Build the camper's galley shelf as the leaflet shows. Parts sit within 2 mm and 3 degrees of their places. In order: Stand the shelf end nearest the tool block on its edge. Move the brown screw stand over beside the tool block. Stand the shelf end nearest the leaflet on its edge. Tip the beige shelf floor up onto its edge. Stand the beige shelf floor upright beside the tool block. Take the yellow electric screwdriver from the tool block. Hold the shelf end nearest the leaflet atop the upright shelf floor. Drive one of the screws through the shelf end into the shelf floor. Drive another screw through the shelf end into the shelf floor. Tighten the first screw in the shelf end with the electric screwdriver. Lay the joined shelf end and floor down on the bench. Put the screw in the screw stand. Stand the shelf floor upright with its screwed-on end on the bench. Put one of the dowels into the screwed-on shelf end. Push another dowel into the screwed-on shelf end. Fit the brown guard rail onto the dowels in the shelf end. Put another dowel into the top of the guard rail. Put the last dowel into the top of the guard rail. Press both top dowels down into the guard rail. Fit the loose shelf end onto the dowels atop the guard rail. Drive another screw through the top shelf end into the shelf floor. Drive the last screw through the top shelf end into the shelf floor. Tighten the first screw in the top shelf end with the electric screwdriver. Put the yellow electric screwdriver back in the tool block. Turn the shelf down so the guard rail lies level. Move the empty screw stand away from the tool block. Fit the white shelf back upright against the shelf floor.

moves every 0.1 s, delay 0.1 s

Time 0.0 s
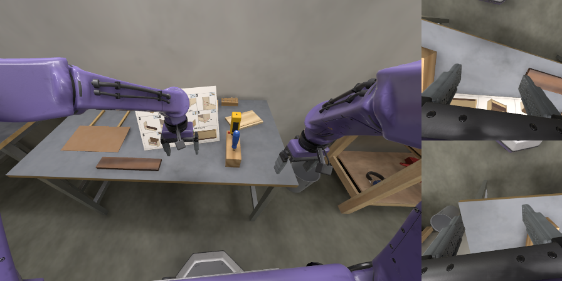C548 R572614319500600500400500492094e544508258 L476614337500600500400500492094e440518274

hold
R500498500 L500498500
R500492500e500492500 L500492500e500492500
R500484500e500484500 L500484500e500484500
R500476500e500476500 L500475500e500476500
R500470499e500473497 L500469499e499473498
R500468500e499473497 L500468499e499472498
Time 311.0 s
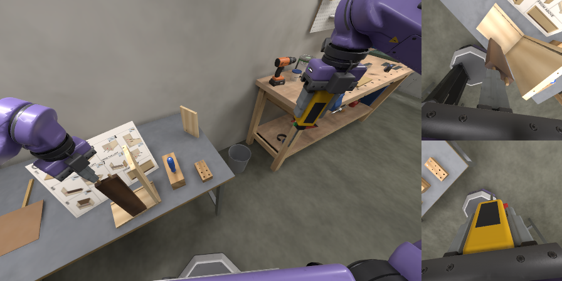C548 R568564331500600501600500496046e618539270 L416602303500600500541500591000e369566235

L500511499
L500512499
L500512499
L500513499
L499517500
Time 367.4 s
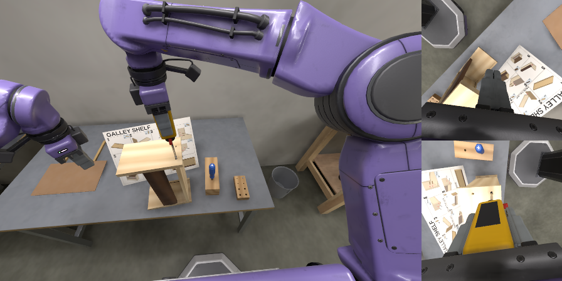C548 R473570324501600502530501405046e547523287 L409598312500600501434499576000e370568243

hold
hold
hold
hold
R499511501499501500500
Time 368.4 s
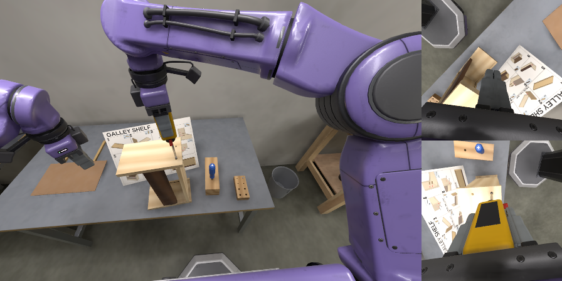C548 R473571324501600502530501405046e547523287 L409598312500600501434499576000e370568243

hold
hold
hold
hold
hold
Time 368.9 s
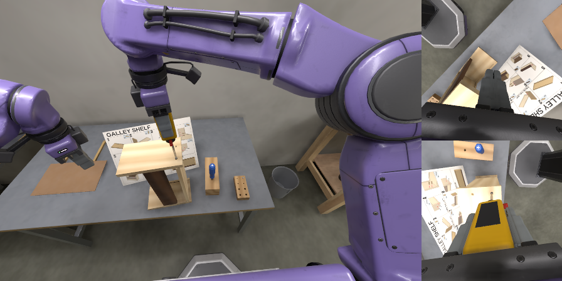C548 R473571324501600502530501405046e547523287 L409598312500600501434499576000e370568242

hold
hold
hold
hold
hold
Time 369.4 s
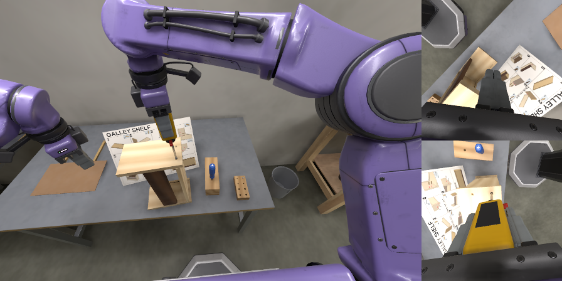C548 R473571324501600501530501405046e547523287 L409598312500600501434499576000e370568242

hold
hold
hold
hold
hold
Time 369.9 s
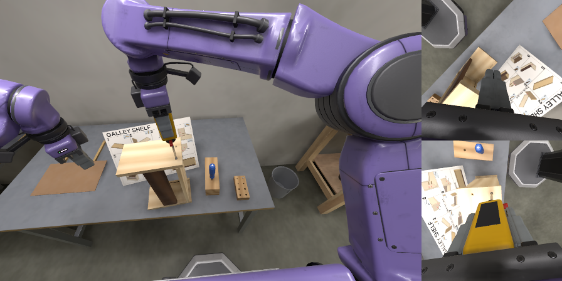C548 R473571324501600501530501405046e547523287 L409598312500600501434499576000e370568242

hold
hold
hold
hold
hold
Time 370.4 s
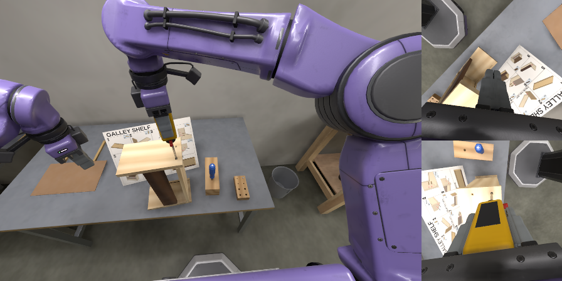C548 R473571324501600501530501405046e547523287 L409598312500600501434499576000e370568242

hold
hold
hold
hold
hold
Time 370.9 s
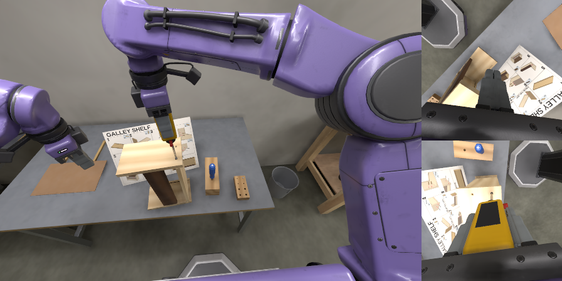C548 R473571324501600501530501405046e547523287 L409598312500600501434499576000e370568242

hold
hold
hold
hold
hold
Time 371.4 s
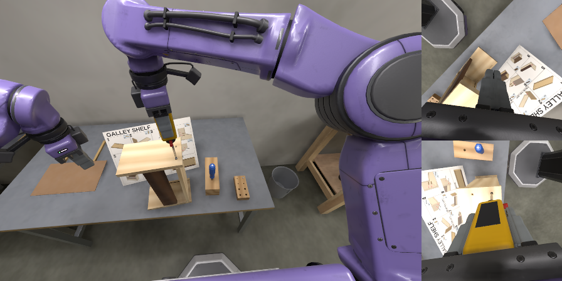C548 R473571324501600501530501405046e547523287 L409598312500600501434499576000e370568242

hold
hold
hold
R499492501
R502483502499501499500
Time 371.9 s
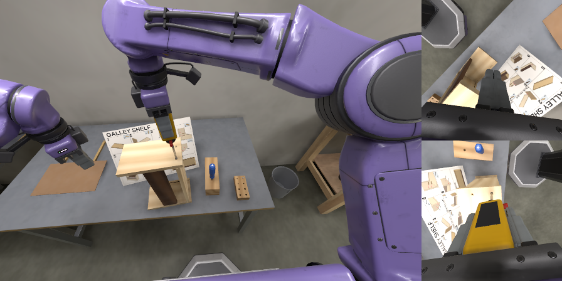C548 R473571324501600501530501405046e547523287 L409598312500600501434499576000e370568242

R519491507501502493500
R539510512504502487500e512497500
R554529515505502483500
R558537517504501483500
R556541517502499485500
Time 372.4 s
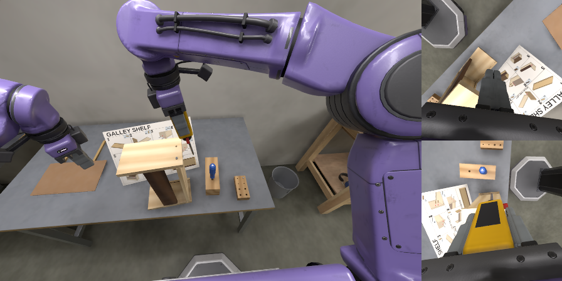C548 R486574328515599504527500404046e550522286 L410598312500600501434500576000e370567242

R553544517501497487500
R550545516499495491500e529511516
R549545514498494494500e534515518
R549545514497495497500
R549546514497498499500
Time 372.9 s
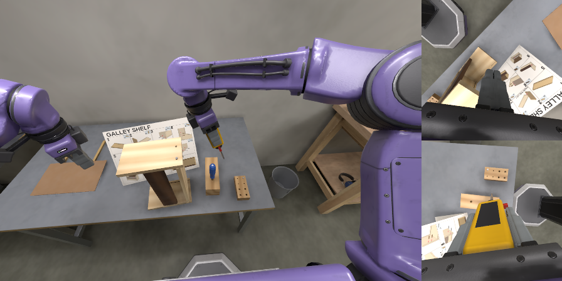C548 R508594335530595506532496405046e562525291 L410598312500600501434500576000e370567242

R549545515498502501500
R547545514499507503500
R545545514501510505500e540523509
R543548513501511507500
R540551512501510511500
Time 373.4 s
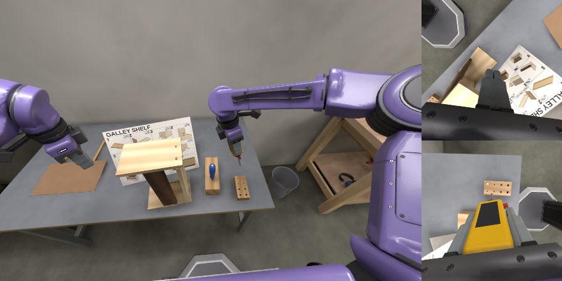C548 R528614342527596502526495404046e578533296 L410598312500600501434500576000e370567242

R537554511501509514500
R534555510500506517500
R531551509500503519500e549542494
R522535506500501514500
hold
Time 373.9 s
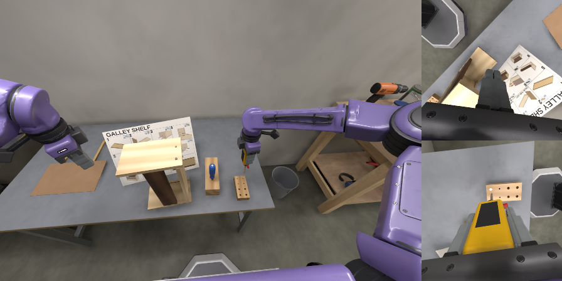C548 R544638347504600500517499401046e598548297 L410598312500600501434500576000e370567242

R503503501
L498500499
hold
hold
hold
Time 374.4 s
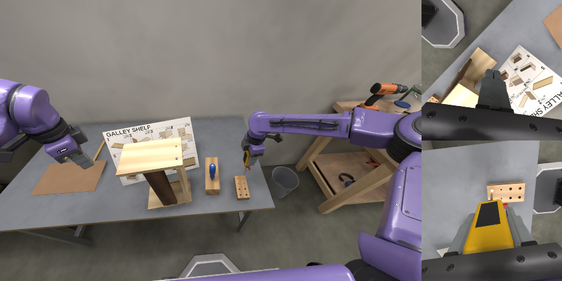C548 R546640347501600500517500401046e603552296 L410598312500600501434500576000e370567242

hold
R499499500
hold
R499499500
hold
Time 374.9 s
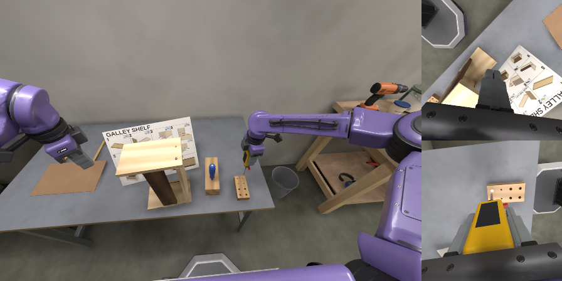C548 R545640347501600500517500401046e603552296 L409598312500600501434500576000e370567242

hold
R501506499
R501514498
R501517498
R501515499500500501500
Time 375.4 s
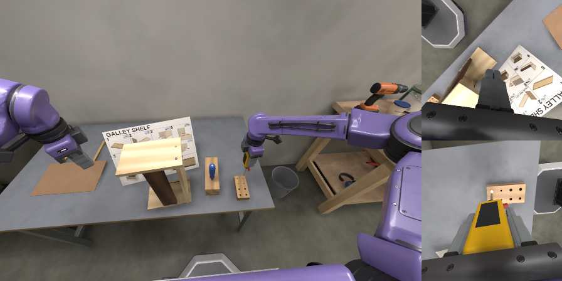C548 R545643347501600500517500401046e602553297 L409598312500600501434499576000e370567242

R501511500
R501509500
R500505500
hold
hold
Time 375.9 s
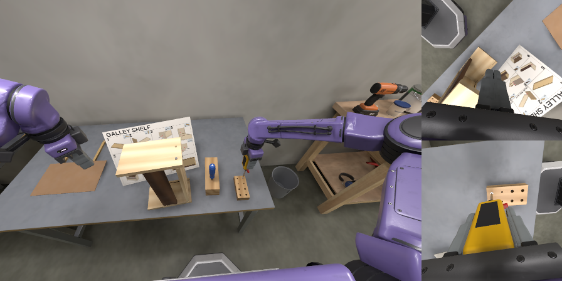C548 R546647347500600501517501401046e602555298 L409598312500600501434499576000e370567242

hold
hold
hold
hold
hold
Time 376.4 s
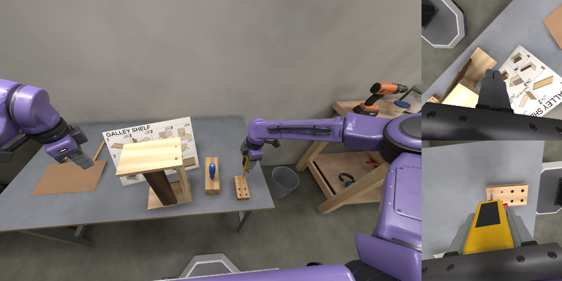C548 R546648347500600500517500401046e602555298 L409598312500600501434500576000e370567242

hold
hold
hold
hold
hold
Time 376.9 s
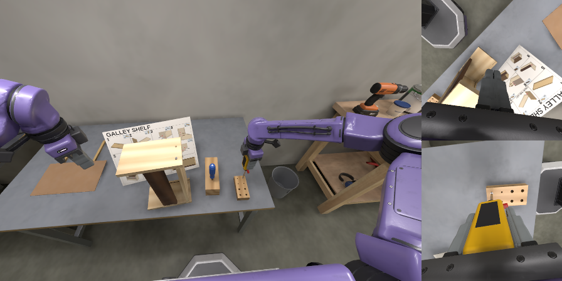C548 R546648347500600500517500401046e602555298 L409598312500600501434499576000e370567242

hold
hold
hold
hold
hold
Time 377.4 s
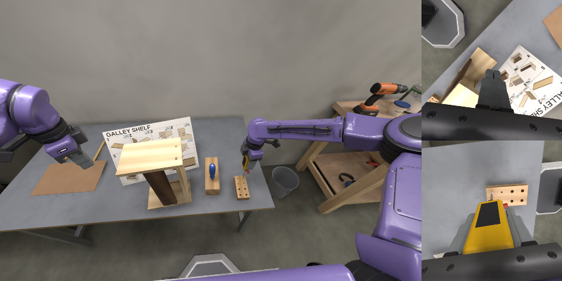C548 R546648347500600500517500401046e602555298 L409598312500600501434499576000e370567242

hold
hold
hold
hold
hold
